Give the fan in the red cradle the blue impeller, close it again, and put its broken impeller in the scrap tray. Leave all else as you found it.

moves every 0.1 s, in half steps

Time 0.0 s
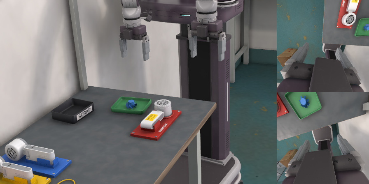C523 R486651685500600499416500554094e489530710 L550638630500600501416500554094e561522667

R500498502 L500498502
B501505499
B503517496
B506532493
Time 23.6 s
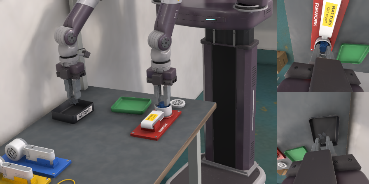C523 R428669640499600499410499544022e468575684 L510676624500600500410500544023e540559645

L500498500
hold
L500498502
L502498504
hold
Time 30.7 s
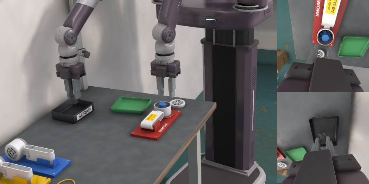C523 R428669640499600499410499544022e468575684 L515672633500600499410500544048e541552649

L552504579500500500540
L546526571502500500515
L535548556
L520552531
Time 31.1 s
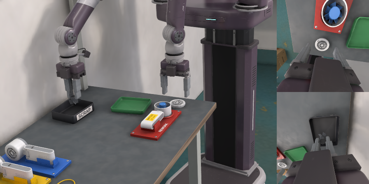C523 R428669640499600498410499544022e468575684 L523679647500600500410500544078e540553655

L509542513
L504524504
hold
hold
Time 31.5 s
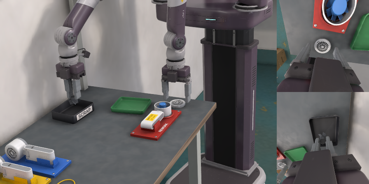C523 R428669640499600499410499544022e468575684 L524684647500600500410500544078e538558655

hold
hold
L502512500
L502526500
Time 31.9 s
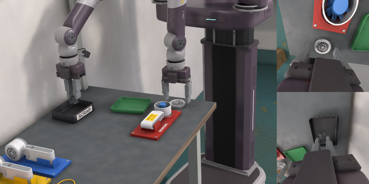C523 R428669640499600499410499544022e468575684 L524686647500600500410500544078e538559655

L502522500
L502510500498500500460
L502502500498500500460
L502498502500500500460
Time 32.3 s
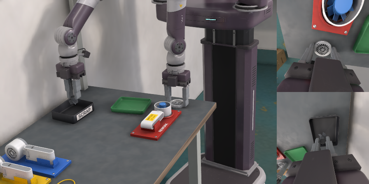C523 R428669640499600499410499544022e468575684 L524688647500600500410500544059e537562654

L502498502500500500490
L502496500500500500490
L502478500500500500490
L502456498500498500500
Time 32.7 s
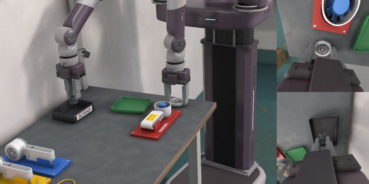C523 R427670640499600499410499544022e468575684 L524686647500600500410500544059e538560655

L498430492500490500500
L489416479500478500500
L476434459500458500500
L461460436502438500500
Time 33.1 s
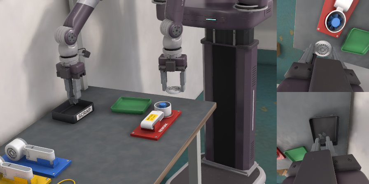C523 R428669640499600498410499544022e468575684 L520671641500600500402500522059e542548654

L454482423502426500500
L456494423500426500500
L465496438498440500500
L474496459498458502500
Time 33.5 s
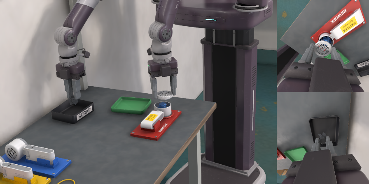C523 R427670640499600499410499544022e468575684 L511670626501600501404501473059e542552647

L489498479498480502500
L498498494498494502500
hold
hold
hold
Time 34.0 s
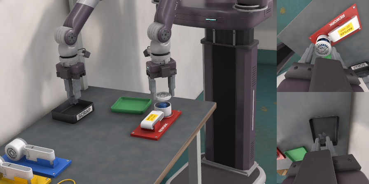C523 R428669640499600499410499544022e468575684 L510670624500600500405500468059e541553646

L498512502
L496526502
L498530502
L502524502
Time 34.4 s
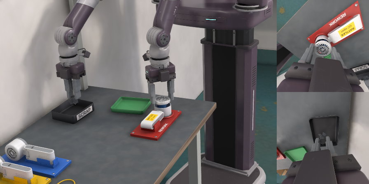C523 R428669640499600499410499544022e468575684 L509673624500600500405500468059e540557646

L504516500
L504510500500504500500
L502506500500528500500
L502506500500558500500
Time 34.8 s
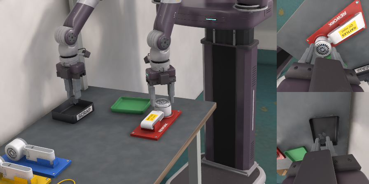C523 R428669640499600498410499544022e468575684 L509676624500600500403500476059e539559645

L500504500500586500500
L500502502498602500500
L500502502498610500500
L500502502500612500500
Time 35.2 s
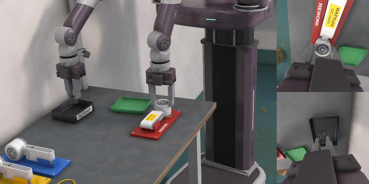C523 R428669640499600499410499544022e468575684 L509677624500600499407501536059e539559645

L500502502500612500500
L500502502500614500500
L500502502498612500500
L500500502498610500500
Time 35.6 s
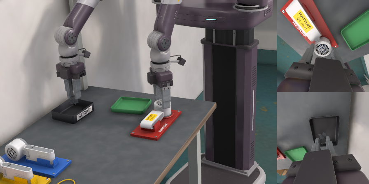C523 R428669640499600499410499544022e468575684 L509677624500600500474500597059e540560645

L500500502498612498500
L500500502498612498500
L502500502498612500500
L502500502500612500500
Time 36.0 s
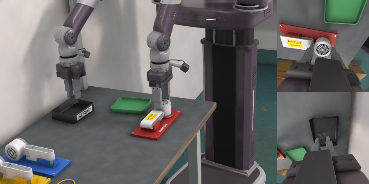C523 R428669640499600499410499544022e468575684 L509677624500600500554500584059e539560645

L500500502500612500500
L500500502498612500500
L500500502498612502500
L500498502500604502500
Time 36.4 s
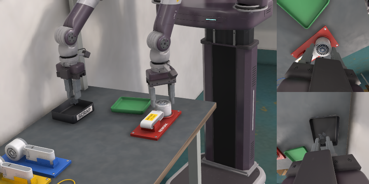C523 R428669640499600499410499544022e468575684 L509677624501600500599499516059e539560645

L500498500500566500500
L498498498498530502490
L498498500498510502490
L498498500500506502490
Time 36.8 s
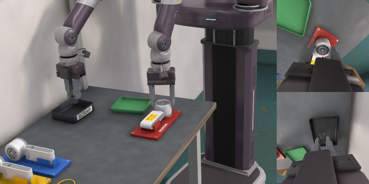C523 R428669640499600499410499544022e468575684 L510677624501600500599499489059e539560645

hold
hold
hold
L498498500500504502519
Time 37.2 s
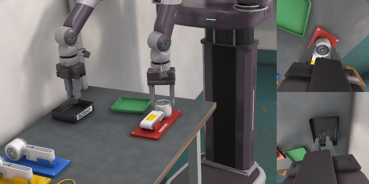C523 R428669640499600499410499544022e468575684 L510677624501600500599499488059e539560645

hold
hold
hold
R502506502 L502488500498500500516
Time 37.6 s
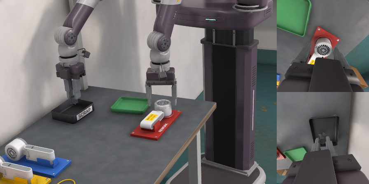C523 R427670640499600499410499544022e468575684 L509677624500600500599500487078e539560645

R502520504 L502472500
R500532504 L508448502500500500500
R500542506 L522426503
R500542506 L538416502
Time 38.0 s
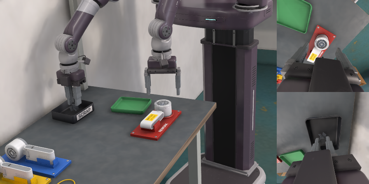C523 R427678641499600499410500544022e467581684 L512665624500600499599500487094e543551647

R502530504 L552418501
R502516500 L554432501
R502504500 L542452500
L526470501
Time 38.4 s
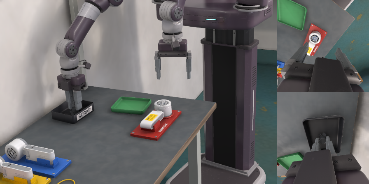C523 R427681641499600499410499544022e467586684 L521652624499600499599501487094e552537649

L512486501
hold
hold
hold
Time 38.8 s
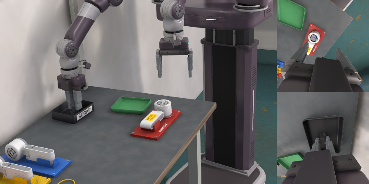C523 R427681641499600499410499544022e467586684 L522651624500600500599500487094e553536649

R502500502500500500518
hold
R502498500
hold
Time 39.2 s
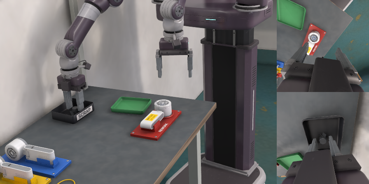C523 R427681641499600499410499544040e467586684 L521651624500600500599500487094e553536649

R504488500
R502470502
R504448504
R508424506
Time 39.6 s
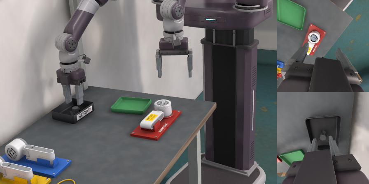C523 R427674641499600498410499544040e467580684 L521651624500600500599500487094e553536649

R515412515500500500540
R525410525500500500540
R529422528502500498540
R523442521502500498515
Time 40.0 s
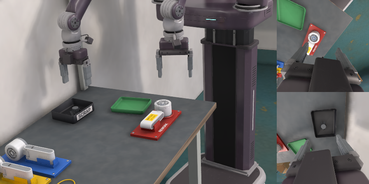C523 R432656646498600498410499544094e470560687 L522651625500600500599500487094e553536649

R515466513
R508486506
hold
hold
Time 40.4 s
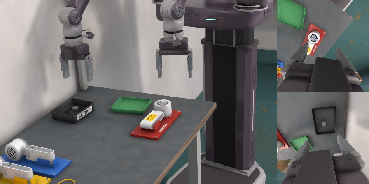C523 R433654647499600499410500544094e471555688 L521651624500600500599500487094e553536649

hold
hold
hold
hold
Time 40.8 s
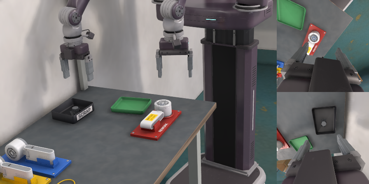C523 R433654647499600499410500544094e471555688 L522651624500600500599500487094e553536649

hold
hold
hold
hold
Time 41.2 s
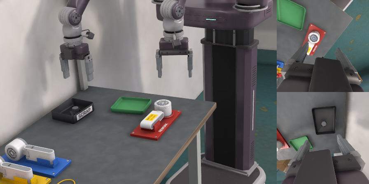C523 R433654647499600499410500544094e471555688 L521651624500600500599500487094e553536649

done
